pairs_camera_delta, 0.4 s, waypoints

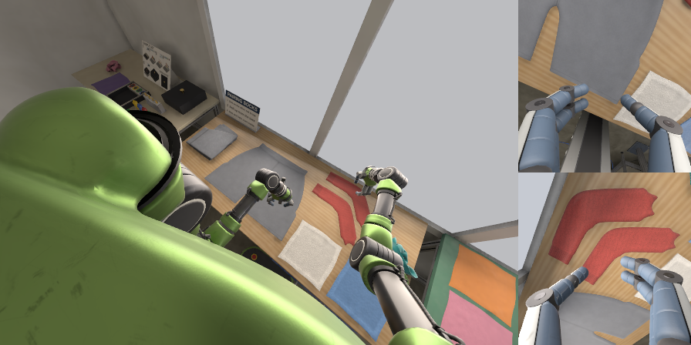R 517 76 900, 0 50 86, 0 86 -50, 46, tips 0 -32 145, 12 31 147, -12 31 147. L 99 154 858, -1 50 87, 97 23 -12, 45, tips 0 32 146, 12 -31 146, -12 -31 146. Base. Head 35 60. Camera 1827, 0 -50 -87

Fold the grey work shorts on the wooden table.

R: position x=-1 y=+0 z=+0 rotation rx=-0.1 ry=+0.1 rz=-0.1 grip=-1 thumb thumb_x=+0 thumb_y=+0 thumb_z=+0 index index_x=+0 index_y=+0 index_z=+0 middle middle_x=+0 middle_y=+0 middle_z=+0 | L: position x=-1 y=+0 z=+0 grip=+1 thumb thumb_x=+0 thumb_y=+0 thumb_z=+0 index index_x=+0 index_y=+0 index_z=+0 middle middle_x=+0 middle_y=+0 middle_z=+0 | base forward=+30 left=+105 turn_left=+6.3
